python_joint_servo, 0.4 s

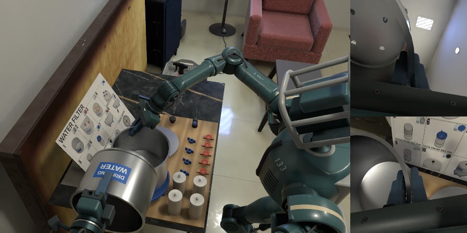R joints 111 33 -107 88 -92 47 30, 625 -88 987, 57 34 -75, 51 -86 -1, 10. L joints 102 46 -91 46 0 91 11, 569 254 1175, 0 -100 0, 0 0 100, 7. Torso joints 295. Base. Camera 334 685 1836, 12 -72 -69, -98 -20 3
right.servo_j([1.932, 0.581, -1.863, 1.540, -1.599, 0.829, 0.516])
right.gripper.move(0.010)
left.servo_j([1.778, 0.806, -1.581, 0.797, 0.007, 1.580, 0.196])
left.gripper.move(0.007)
torso.move(0.295)
base.move(0.000, 0.000, 0.000)

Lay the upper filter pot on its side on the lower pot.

right.servo_j([1.932, 0.589, -1.857, 1.545, -1.586, 0.828, 0.514])
right.gripper.move(0.000)
left.servo_j([1.776, 0.813, -1.578, 0.811, 0.015, 1.572, 0.196])
left.gripper.move(0.000)
base.move(0.000, 0.004, -0.002)
